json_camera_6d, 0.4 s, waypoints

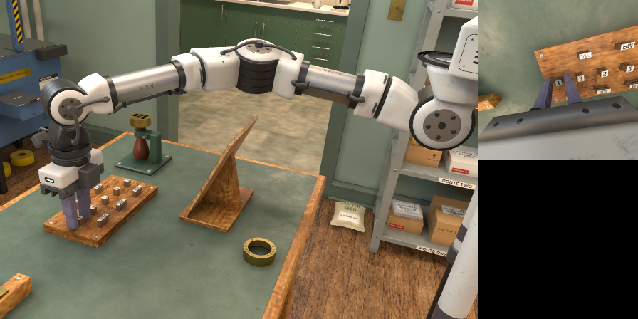R -299 107 777, -7 90 44, 33 -39 86, 24. Base. Camera 497, 8 -89 -44
{"arm": {"position": [-0.299, 0.107, 0.777], "rotation": [-0.941, -0.207, 0.269, 0.332, -0.395, 0.857], "gripper": 0.024}, "base": [0.000, 0.000, 0.000]}

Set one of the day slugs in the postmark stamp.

{"arm": {"position": [-0.299, 0.107, 0.778], "rotation": [-0.941, -0.204, 0.271, 0.332, -0.398, 0.855], "gripper": 0.000}, "base": [0.000, 0.000, 0.000]}
